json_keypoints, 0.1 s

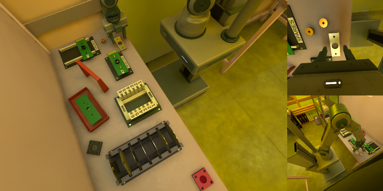R 420 -126 890, 0 -1 -100, -100 -1 0, 54. Base. Camera 546 428 1440, -15 -35 -93, -88 47 -4
{"arm": {"points": [420.1, -124.4, 1009.8, 457.4, -125.3, 889.8, 383.0, -126.0, 889.7]}, "base": [0.0, 0.0, 0.000]}

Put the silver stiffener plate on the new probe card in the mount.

{"arm": {"points": [420.5, -124.0, 994.0, 457.7, -124.8, 874.0, 383.3, -125.4, 874.0]}}
